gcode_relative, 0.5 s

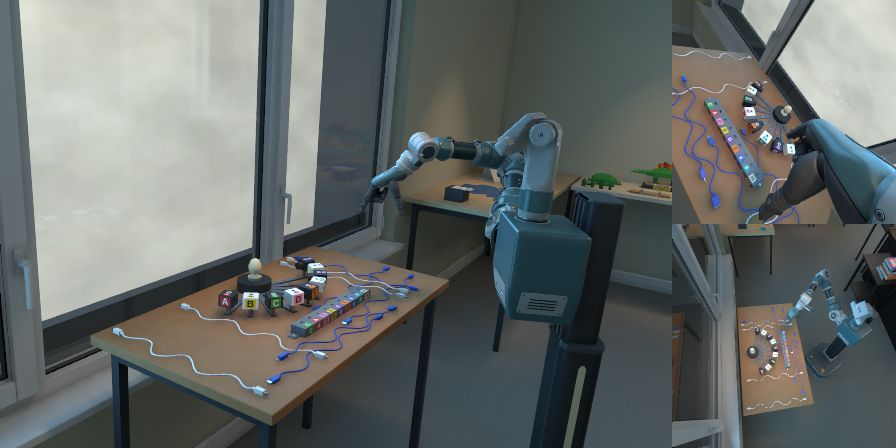R 398 -337 306, 0 0 -100, 100 0 0, 72, tips 15 -12 123, 15 105 124, 6 44 74, -10 40 66, -21 39 60. Base. Camera 424 1353 714, 6 -96 -26, -99 -8 7

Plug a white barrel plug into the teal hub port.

G91 G1 X0.0 Y-0.5 Z-0.2 A0.0 B0.0 C0.0 S71.7
M100 (base) -40.5 -114.8 7.2
